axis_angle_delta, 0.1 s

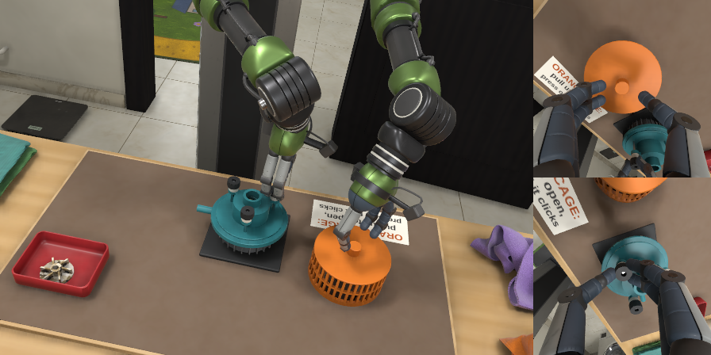R 478 10 129, 10 -6 -99, 88 -46 11, 12, tips 0 -16 145, 12 14 146, -12 14 146. L 589 138 122, -2 3 -100, 57 -82 -3, 45, tips 0 32 145, 12 -30 146, -12 -30 146. Base. Camera 1149 -154 740, -74 16 -65, 10 99 12

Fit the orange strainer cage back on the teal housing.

right position: 0.1 0.0 0.0; rotation: 0.02 -0.01 -1.00 35.5; gripper: 0.0; thumb: 0.0 1.0 -0.3; index: 0.0 -0.6 -0.3; middle: 0.0 -0.7 -0.2
left position: 0.0 0.0 0.0; thumb: 0.0 0.0 0.0; index: 0.0 0.0 0.0; middle: 0.0 0.0 0.0
base: 0.0 0.0 0.0
